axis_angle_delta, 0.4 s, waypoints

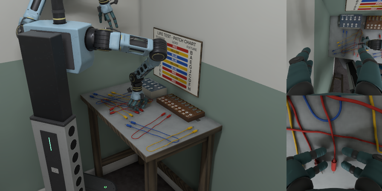R 326 -299 -2, -1 -3 -100, 91 -43 0, 29, tips 19 -23 109, 19 23 109, -19 23 109, -19 -23 109. L 445 -62 500, 29 2 -96, -51 -84 -17, 112, tips 19 66 131, 19 -66 131, -19 -66 131, -19 66 131. Base. Camera -1132 -926 853, 84 34 -43, 37 -93 -2

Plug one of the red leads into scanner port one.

right position: 0.0 0.0 4.2; gripper: 2.9; thumb: 0.0 0.0 0.0; index: 0.0 0.0 0.0; middle: 0.0 0.0 0.0
left position: 0.0 0.0 0.0
base: 0.0 0.0 0.0
